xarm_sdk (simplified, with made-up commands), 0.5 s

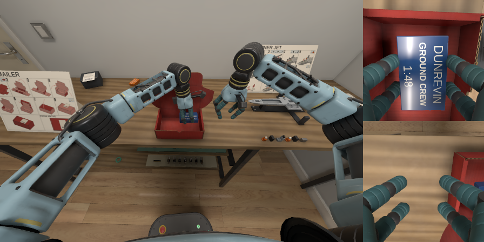R 483 -216 983, 1 2 -100, 6 100 2, 35, tips 18 -26 131, 19 26 131, -19 26 131, -19 -26 131. L 541 -68 913, -3 -19 -98, -100 6 2, 48, tips 19 31 130, 19 -33 131, -19 -33 131, -19 32 131. Base. Head -4 48. Camera 133 -8 1341, 66 -4 -75, -7 -100 0
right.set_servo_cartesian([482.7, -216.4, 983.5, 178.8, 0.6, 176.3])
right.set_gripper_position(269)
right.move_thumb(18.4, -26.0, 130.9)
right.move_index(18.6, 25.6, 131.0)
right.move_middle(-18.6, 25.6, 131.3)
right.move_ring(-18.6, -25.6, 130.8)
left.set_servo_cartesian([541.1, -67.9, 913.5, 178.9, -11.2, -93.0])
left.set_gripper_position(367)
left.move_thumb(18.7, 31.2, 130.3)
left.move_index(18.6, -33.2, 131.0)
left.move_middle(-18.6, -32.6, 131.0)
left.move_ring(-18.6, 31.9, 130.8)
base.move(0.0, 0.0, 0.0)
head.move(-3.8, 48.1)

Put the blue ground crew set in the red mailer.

right.set_servo_cartesian([482.5, -215.3, 983.7, 178.8, 0.6, 176.3])
right.move_thumb(18.4, -26.7, 131.3)
right.move_index(18.6, 25.9, 130.9)
right.move_middle(-18.6, 26.0, 130.9)
right.move_ring(-18.6, -25.0, 130.9)
left.set_servo_cartesian([544.3, -71.7, 844.4, 179.9, -11.6, -94.7])
left.set_gripper_position(254)
left.move_thumb(18.7, 17.2, 127.0)
left.move_index(18.6, -10.9, 125.3)
left.move_middle(-18.6, -10.3, 125.3)
left.move_ring(-18.6, 11.1, 125.3)
base.move(0.0, -0.1, 0.0)
